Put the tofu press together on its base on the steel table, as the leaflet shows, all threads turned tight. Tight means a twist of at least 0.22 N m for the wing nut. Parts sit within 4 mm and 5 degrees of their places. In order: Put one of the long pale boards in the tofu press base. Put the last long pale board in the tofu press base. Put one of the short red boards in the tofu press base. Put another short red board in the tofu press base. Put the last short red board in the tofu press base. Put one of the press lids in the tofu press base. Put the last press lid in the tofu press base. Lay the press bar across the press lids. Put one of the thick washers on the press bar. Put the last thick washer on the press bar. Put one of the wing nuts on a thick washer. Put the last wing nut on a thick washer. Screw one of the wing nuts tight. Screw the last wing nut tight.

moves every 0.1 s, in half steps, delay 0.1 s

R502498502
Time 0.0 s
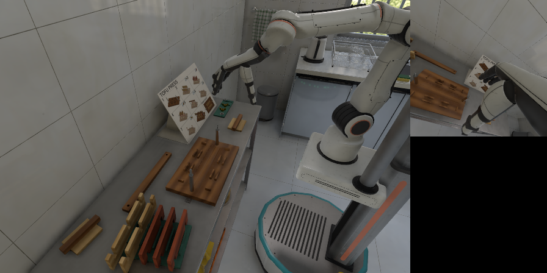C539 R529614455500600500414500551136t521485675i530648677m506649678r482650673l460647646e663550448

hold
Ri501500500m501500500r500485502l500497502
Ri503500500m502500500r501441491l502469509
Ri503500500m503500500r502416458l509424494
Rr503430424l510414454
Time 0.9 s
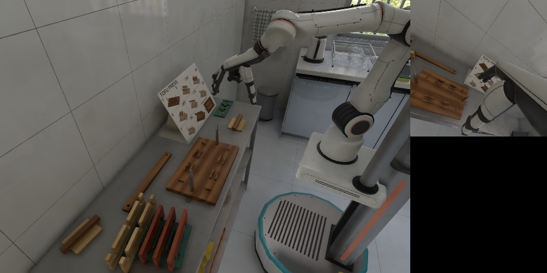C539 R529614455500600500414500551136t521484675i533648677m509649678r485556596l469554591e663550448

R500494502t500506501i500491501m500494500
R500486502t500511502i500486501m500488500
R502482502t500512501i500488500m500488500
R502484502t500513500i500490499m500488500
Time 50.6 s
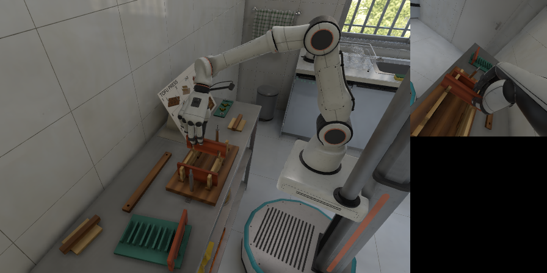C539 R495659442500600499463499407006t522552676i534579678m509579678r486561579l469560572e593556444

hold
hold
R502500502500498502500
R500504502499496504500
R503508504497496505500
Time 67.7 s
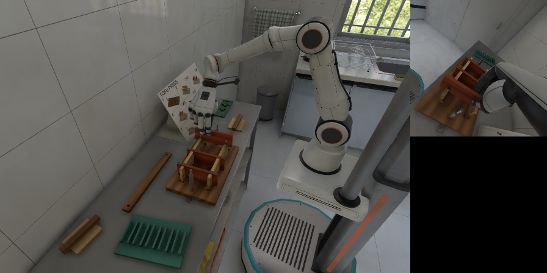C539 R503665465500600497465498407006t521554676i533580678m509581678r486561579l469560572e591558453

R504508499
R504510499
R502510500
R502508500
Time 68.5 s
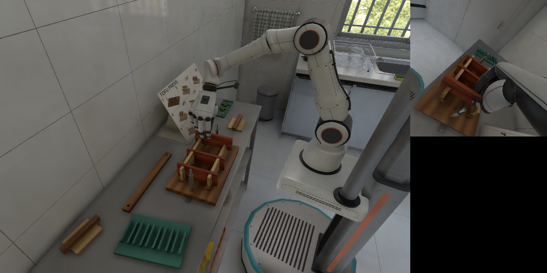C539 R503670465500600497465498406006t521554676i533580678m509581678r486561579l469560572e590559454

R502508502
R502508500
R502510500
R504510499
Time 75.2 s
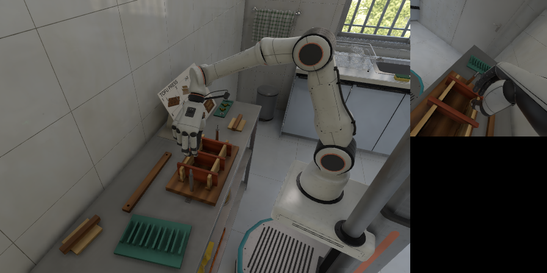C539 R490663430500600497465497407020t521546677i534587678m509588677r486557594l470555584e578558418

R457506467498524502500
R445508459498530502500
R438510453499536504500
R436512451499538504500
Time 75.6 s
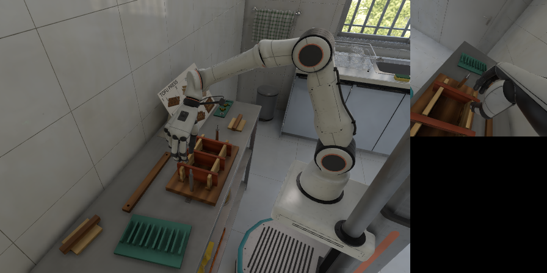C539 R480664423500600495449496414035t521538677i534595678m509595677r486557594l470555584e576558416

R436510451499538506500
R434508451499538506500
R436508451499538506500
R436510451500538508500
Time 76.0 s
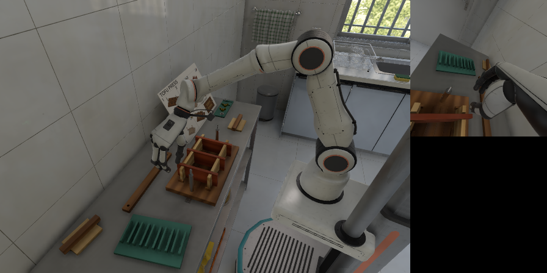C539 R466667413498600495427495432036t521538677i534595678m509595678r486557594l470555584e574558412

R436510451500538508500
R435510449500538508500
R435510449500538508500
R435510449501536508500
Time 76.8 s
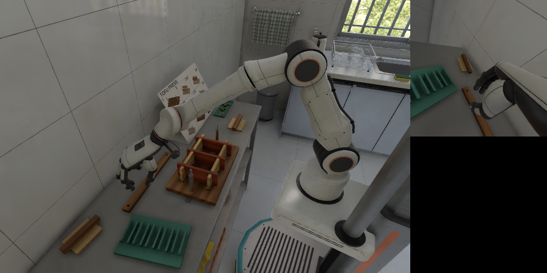C539 R438673393491600497403491478036t521538677i534595678m509595678r486557594l470555584e565562401

R469502475501518506500
R471502477501516504500
R474502479501516504500
R474502479501516504500
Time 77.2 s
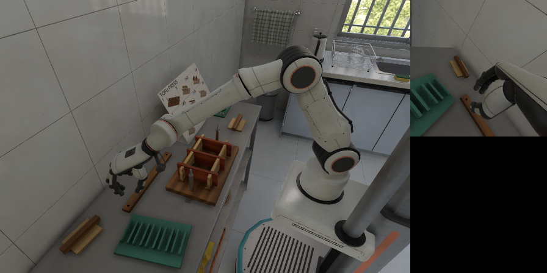C539 R430674387489599498401489492036t521538677i534595678m509595678r486557594l470555584e561564398

R473502477503516504500
R471504477503516504500
R471504477501516504500
R469504477500518502500
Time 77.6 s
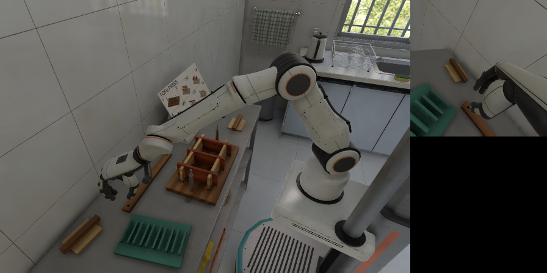C539 R424675382487599500401487504036t521538677i534595678m509595678r486557594l470555584e557568394

R455504468503526504500
R439508459503534506500
R431508450503538506500
R434508451503536504500
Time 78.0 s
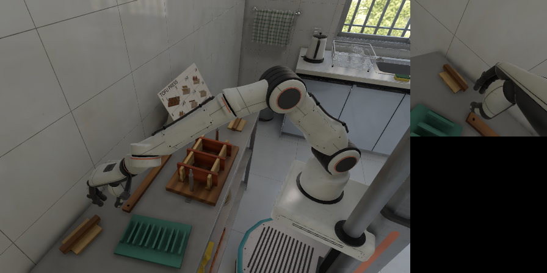C539 R413677375486599502404486523036t521538677i534595678m509595678r486557594l470555584e549575387

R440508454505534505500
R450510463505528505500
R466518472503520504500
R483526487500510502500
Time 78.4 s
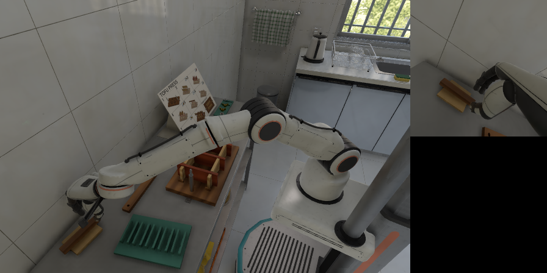C539 R400679365486599508412484546036t521538677i534595678m509595678r486557594l470555584e537593377

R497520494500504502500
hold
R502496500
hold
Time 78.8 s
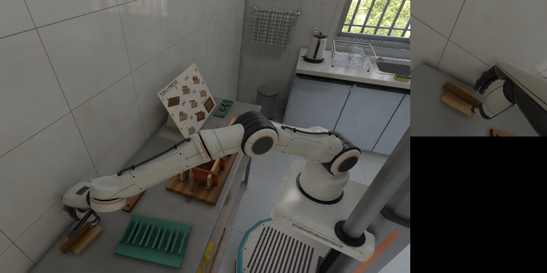C539 R398683363485599509415483550036t521538677i534595678m509595678r486557594l470555584e534599375

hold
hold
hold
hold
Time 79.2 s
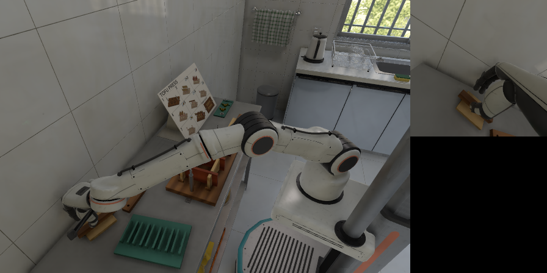C539 R398683363485599509415483550036t521538677i534595678m509595678r486557594l470555584e534600375

R508494511498504498500
R516490519497508493500
R522486530494514489500
R527484534490516488500
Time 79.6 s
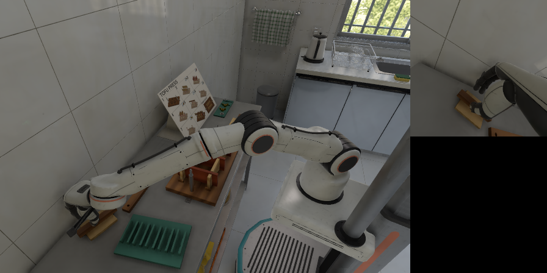C539 R399682366488599508416485553036t521538677i534595678m509595678r486557594l470555584e534599376

R529484535489516486500
R524490532491514487500
R516506521494510491500
R512516512497506494500
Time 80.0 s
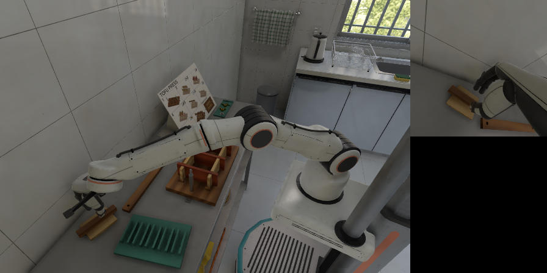C539 R404680372497600502422497563036t521538677i534595678m509595678r486557594l470555584e534597379

R507512505
hold
R502496502
hold
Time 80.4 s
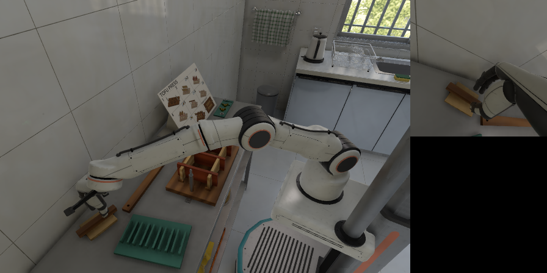C539 R405683374500600500424500565036t521538677i534595678m509595678r486557594l470555584e534598380

R504500501
R507508507500502500500
R511516514500504500500
R510526512
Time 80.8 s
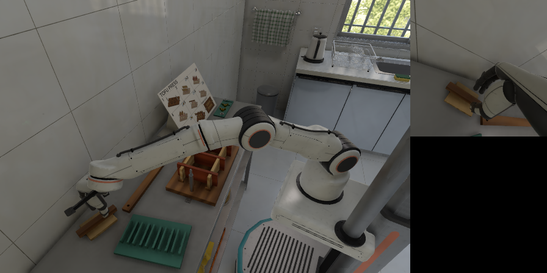C539 R406684374500600500424500565036t521538677i534595678m509595678r486557594l470555584e534598380

R507532507
R505532503
R502522502
R502510500
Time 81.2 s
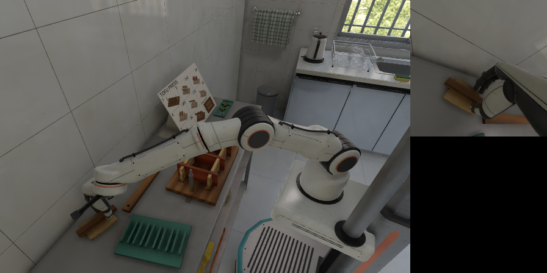C539 R407691376500600500425500566036t521538677i534595678m509595678r486557594l470555584e533599380

hold
hold
Rt500505500i500498500m500498500
Rt500510500i500492500m500492500
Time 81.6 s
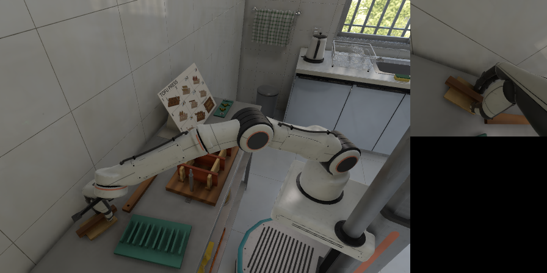C539 R407692376500600500425500566036t521538677i534595678m509595678r486557594l470555584e533600380

Rt500512500i500489500m500489500
Rt500505500i500490500m500489500
Rt500498500i500498500m500499500
R504498501t501513496i499496498m500497498r500500498l500500499
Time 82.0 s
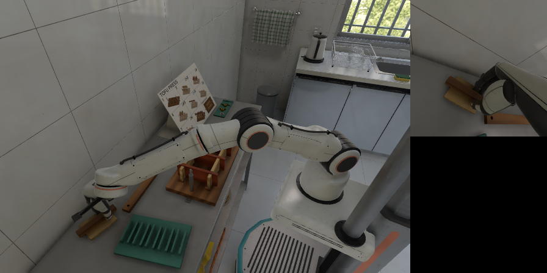C539 R407692376500600500425500566019t521545678i534585679m509586678r486557594l470555584e533600380

Rt503527491i498492496m500493495r500500496l501500496
Rt503532488i498488495m499488494r500500496
Rt504532488i498485495m499486494r500500496l501501496
Rt504532488i497484495m499485494r500500496l501501496
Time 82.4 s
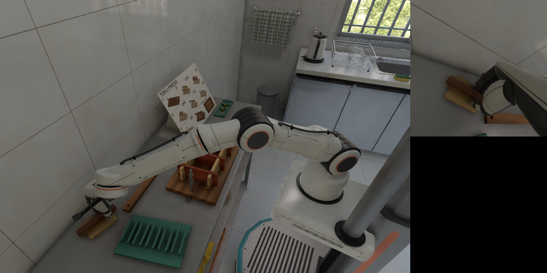C539 R407692376500600500425500566016t521549676i534586678m509587677r486557590l470556581e533599380

Rr500500496
Rr500501496l500501497
Rt504531488r500501496l500501497
hold
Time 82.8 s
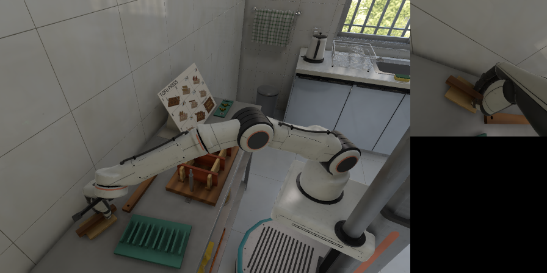C539 R407692376500600500425500566016t521549676i533586678m509587677r486557585l470557577e533599380

Rt503529489m499486494r499501496l500501497
hold
hold
Ri498485495r500502498l500501499
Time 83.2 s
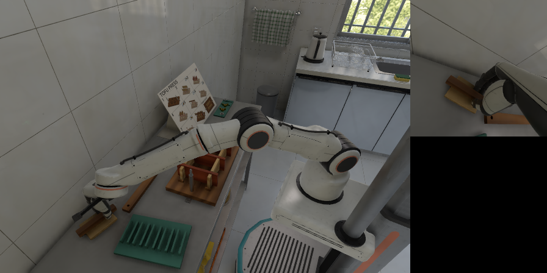C539 R407692376500600500425500566016t521549676i533586678m508587677r486559581l469559573e533599380

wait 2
Rt503528489r499502499
hold
R504496499
hold
R504492501
R509478504500502500500
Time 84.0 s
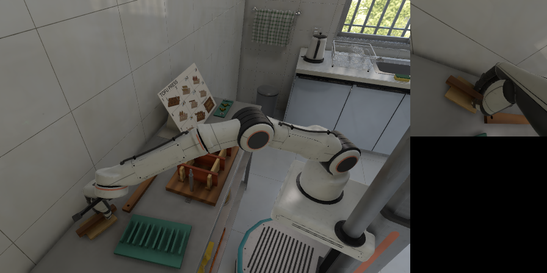C539 R407692376500600500425500566016t521549676i533586678m508587677r485561580l469559572e533599380

R516464509500506500500
R536456518500514500500
R558460528500520500500
R576458536500526500500
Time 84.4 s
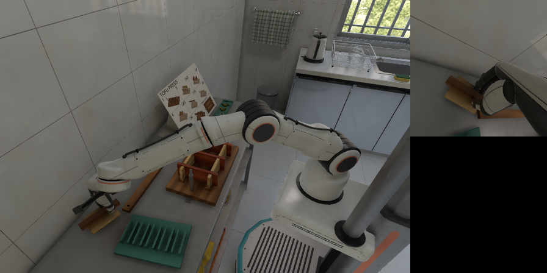C539 R412685378499600500430499571016t521549676i533586678m508587677r485561580l469559572e536594381

R588454544500530498500
R592450546500532498500
R592452546502534498500
R592452546501534496500
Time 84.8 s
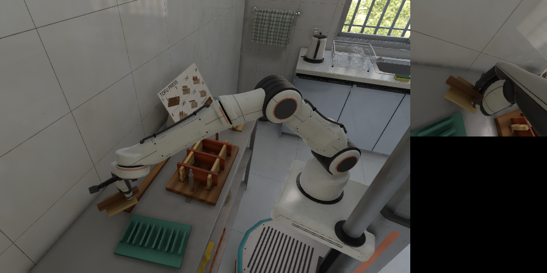C539 R431676388498600499447500585016t521549676i533586678m508587677r485561580l469559572e547578384

R592452546501534496500
R594452547501532496500
R594452545501532496500
R592452544501534496500
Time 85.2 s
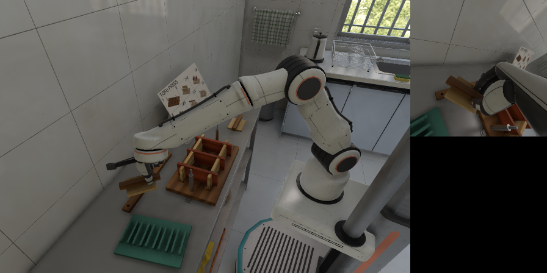C539 R450666398498600500469500595016t521549676i533586678m508587677r485561580l469559572e559566387

R592452546501534496500
R590454546501532496500
R592452548501532496500
R594452545502534498500
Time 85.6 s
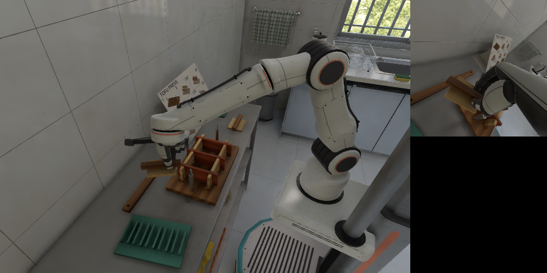C539 R469656408499600500494500600016t521549676i533586678m508587677r485561580l469559572e572558391

R592454546500534498500
R590456544499532496500
R588458544501532496500
R585476543501532496500
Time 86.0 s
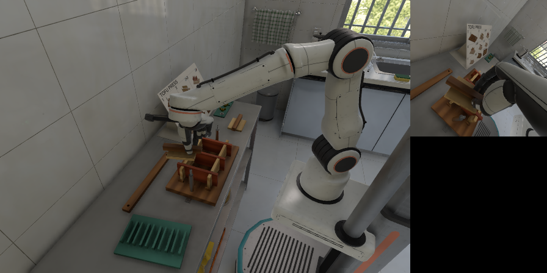C539 R489647418498600500518501598016t521549676i533586678m508587677r485561580l469559572e586552395

R578500538501528496500
R558532528501520496500
R536558518502514498500
R518572509
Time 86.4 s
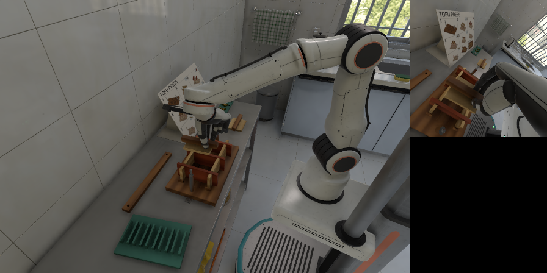C539 R503649425499600500535500594016t521549676i533586678m508587677r485561580l469559572e594550397

R507570505
R504562501
R504546501
R502520502
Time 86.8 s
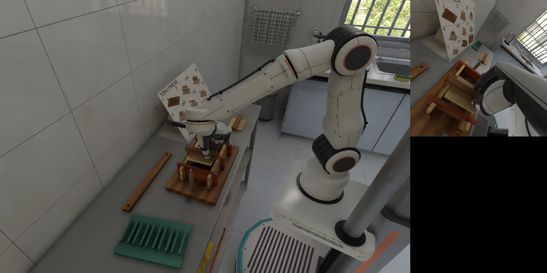C539 R504664425500600501537499593016t521549676i533586678m508587677r485561580l469559572e589552397

R502504500
hold
hold
R502498502t502528490m500486494
hold
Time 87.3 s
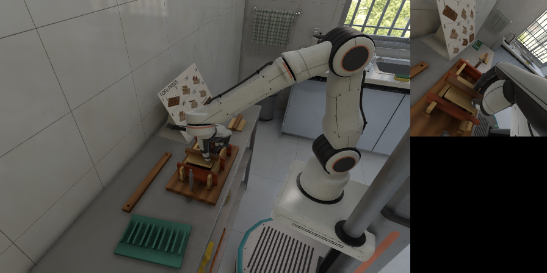C539 R504666425500600501537499593016t521549676i533586678m508587677r485561580l469559572e587552397

hold
hold
hold
R500502502500502500500
R500506502
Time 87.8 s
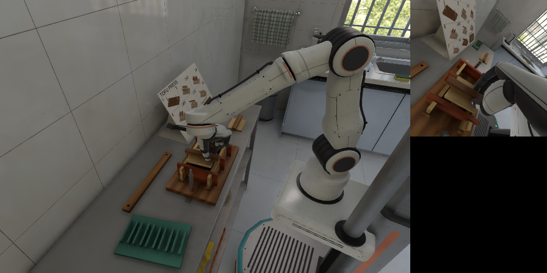C539 R504666425500600501537499593016t521549676i533586678m509587677r485561580l469559572e587552397

R500508500500502500500t502527490
R500508500500502502500
R500508500
R502508500
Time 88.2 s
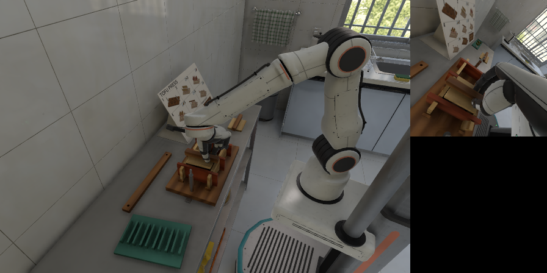C539 R504668425500600501538499592016t521549676i533586678m509587677r485561580l469559572e585552397

R502508500
R502508502498500500500
R502508502
R502508502
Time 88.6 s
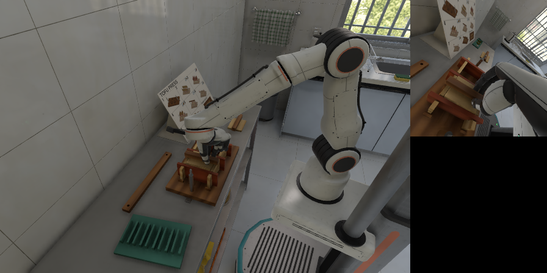C539 R504670425500600500538500592016t521549676i533586678m509587677r485561580l469559572e584553397

R502508502
R502506502
hold
hold
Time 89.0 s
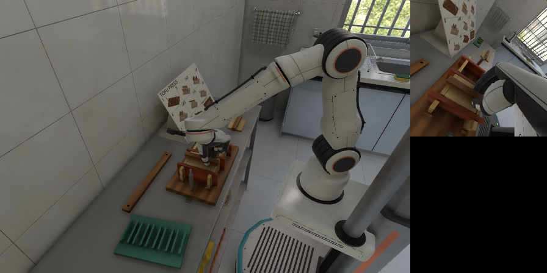C539 R504672425500600500538500592016t521549676i533586678m509587677r485561580l469559572e583553397

R502502500t501518494i499490497m499491496
R502500500t500504499i500498499m500498499
Rt500499500i500501500m500501500
Rt500499500i500502500m500501500
Rt500498500i500502500m500502500
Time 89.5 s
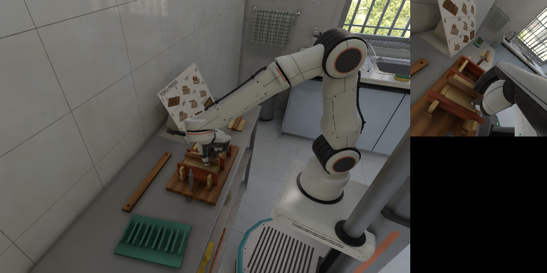C539 R504672425500600500538500592019t521547676i533587678m509588678r485561580l469559572e583553397

R502500502t500498500i500502500m500502500
Rt500493500i500505500m500506500r500499502l500499502
Rt500492500m500505500r500500505l500499505
Rt501492500m500502500r500498505l501497506
Rt501494500i500502500r500497509l501497508
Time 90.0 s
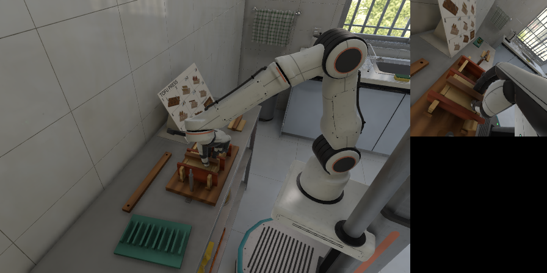C539 R504672425500600500538500592030t521542676i533592678m509594678r485560582l468558575e584553397

Ri500502500
Rt500499500i500501500m500501500r500498508l501499506
Rt500506500i500498500m500499500r500500503l501500502
Rt501512498i500494499m500496499r500501498l501501498
